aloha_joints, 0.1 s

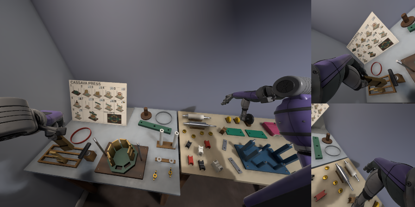R joints 15 48 40 105 58 -90 -13, 387 -512 239, 0 0 -100, 100 0 0, 96, tips 15 -12 123, 21 106 124, 4 106 125, -13 107 122. L joints 126 63 -114 131 47 -81 64, 453 265 271, 2 38 -93, -100 5 0, 6, tips 15 -36 125, 24 -55 125, 6 -57 125, -10 -40 65. Torso joints 487. Base. Camera 137 -24 608, 73 -22 -65, -29 -96 0
[2.200, 1.095, -1.995, 2.284, 0.827, -1.422, 1.117, 0.06, 0.015, -0.036, 0.125, 0.024, -0.055, 0.125, 0.006, -0.057, 0.125, -0.010, -0.040, 0.065, 0.261, 0.839, 0.697, 1.825, 1.018, -1.567, -0.230, 1.00, 0.015, -0.012, 0.123, 0.021, 0.106, 0.124, 0.004, 0.106, 0.125, -0.013, 0.107, 0.122, 0.487, 0.000, 0.000, 0.000]

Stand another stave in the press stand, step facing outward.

[2.196, 0.872, -1.961, 2.345, 0.913, -1.628, 1.416, 0.03, 0.016, -0.038, 0.124, 0.023, -0.054, 0.125, 0.006, -0.057, 0.125, -0.010, -0.041, 0.065, 0.265, 0.844, 0.704, 1.830, 1.024, -1.573, -0.226, 1.00, 0.015, -0.012, 0.123, 0.021, 0.106, 0.124, 0.004, 0.106, 0.125, -0.013, 0.107, 0.122, 0.484, 0.000, 0.000, 0.000]
